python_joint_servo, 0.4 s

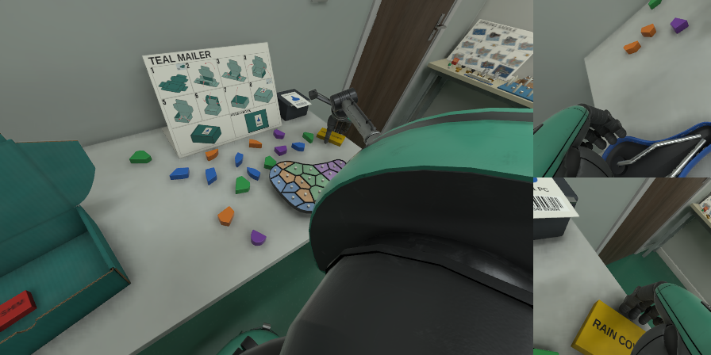R joints 18 57 16 51 23 -61 46, 375 -798 16, 1 0 -100, 19 -98 0, 74, tips 15 2 124, 21 91 125, 4 91 125, -13 92 121, -28 93 108. L joints 37 74 -28 64 98 -56 -38, 517 584 88, -1 0 -100, -97 23 1, 66, tips 15 -7 124, 21 -87 126, 4 -87 125, -12 -88 122, -27 -89 109. Torso joints 243. Base. Head -48 42. Camera 110 -62 515, 41 -55 -73, -74 -67 9
right.servo_j([0.320, 0.996, 0.280, 0.885, 0.395, -1.061, 0.802])
right.gripper.move(0.074)
right.move_thumb(0.015, 0.002, 0.124)
right.move_index(0.021, 0.091, 0.125)
right.move_middle(0.004, 0.091, 0.125)
right.move_ring(-0.013, 0.092, 0.121)
right.move_little(-0.028, 0.093, 0.108)
left.servo_j([0.648, 1.286, -0.489, 1.122, 1.702, -0.974, -0.661])
left.gripper.move(0.066)
left.move_thumb(0.015, -0.007, 0.124)
left.move_index(0.021, -0.087, 0.126)
left.move_middle(0.004, -0.087, 0.125)
left.move_ring(-0.012, -0.088, 0.122)
left.move_little(-0.027, -0.089, 0.109)
torso.move(0.243)
base.move(0.000, 0.000, 0.000)
head.move(-0.838, 0.732)

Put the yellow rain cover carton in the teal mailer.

right.servo_j([0.316, 0.997, 0.282, 0.889, 0.394, -1.063, 0.804])
right.gripper.move(0.063)
right.move_thumb(0.015, 0.008, 0.124)
right.move_index(0.021, 0.085, 0.125)
right.move_middle(0.004, 0.086, 0.125)
right.move_ring(-0.013, 0.087, 0.121)
right.move_little(-0.028, 0.089, 0.109)
left.move_thumb(0.015, -0.006, 0.124)
left.move_little(-0.027, -0.090, 0.109)
